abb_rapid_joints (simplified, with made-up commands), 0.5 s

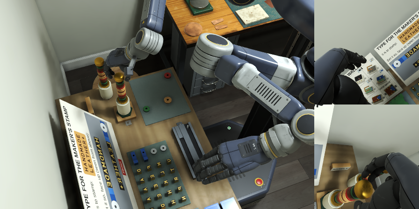R joints 28 102 -106 93 65 -83 109, 548 -165 1082, 0 0 -100, 77 -64 0, 44, tips 15 17 124, 24 76 125, 6 76 125, -10 41 66, -22 40 59. L joints -23 105 67 120 -62 -115 -95, 420 320 1261, 25 -5 -97, -95 16 -26, 96, tips 15 12 123, 21 -106 124, 4 -106 125, -13 -107 122, -28 -104 102. Torso joints 692. Base. Camera 669 549 2022, -19 -50 -85, -94 35 0
T_ROB_R: MoveAbsJ [28.0,102.0,-106.5,93.0,65.2,-83.4,109.0], v10, fine, tool0;
T_ROB_R: g_MoveTo 44.3;
T_ROB_R: Set_thumb [14.7,17.0,124.3];
T_ROB_R: Set_index [23.9,76.4,125.2];
T_ROB_R: Set_middle [6.0,76.2,125.2];
T_ROB_R: Set_ring [-9.7,40.6,65.9];
T_ROB_R: Set_little [-21.8,39.7,58.9];
T_ROB_L: MoveAbsJ [-23.1,104.8,67.0,120.4,-61.5,-114.7,-94.8], v10, fine, tool0;
T_ROB_L: g_MoveTo 96.0;
T_ROB_L: Set_thumb [15.0,12.0,123.1];
T_ROB_L: Set_index [21.1,-105.7,124.2];
T_ROB_L: Set_middle [4.0,-106.2,125.3];
T_ROB_L: Set_ring [-12.5,-106.9,121.5];
T_ROB_L: Set_little [-28.1,-104.4,102.2];
Set_torso [692.3];
Set_base [0.0,0.0,0.0];

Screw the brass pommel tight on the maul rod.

T_ROB_R: MoveAbsJ [47.0,100.9,-103.7,99.4,69.5,-47.9,51.5], v200, fine, tool0;
T_ROB_R: g_MoveTo 44.6;
T_ROB_R: Set_thumb [14.9,17.0,124.4];
T_ROB_R: Set_index [23.9,76.8,125.1];
T_ROB_R: Set_middle [6.0,76.3,125.2];
T_ROB_R: Set_ring [-9.7,39.8,65.9];
T_ROB_R: Set_little [-20.7,38.7,59.7];
T_ROB_L: MoveAbsJ [-23.2,104.9,66.8,120.1,-61.6,-114.7,-94.5], v10, fine, tool0;
Set_torso [690.8];
Set_base [-0.1,0.0,0.0];
